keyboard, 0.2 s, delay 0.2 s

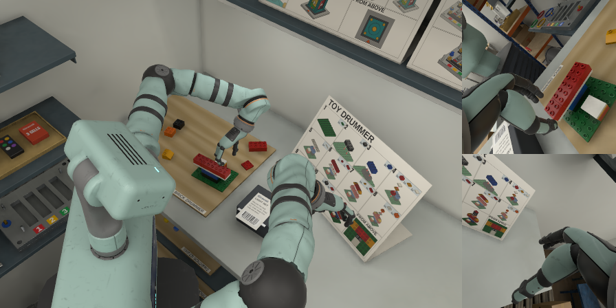R 215 815 564, 0 100 0, 100 0 9, 81, tips 13 -10 103, 18 89 104, 3 90 105. L -1 1015 944, 0 100 -1, 75 0 66, 42, tips 13 -12 105, 18 -67 105, 4 -67 105. Base. Camera 1140, 1 73 69, 100 -1 0

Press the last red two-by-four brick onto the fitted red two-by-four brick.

L> d7 f3 w9 e8
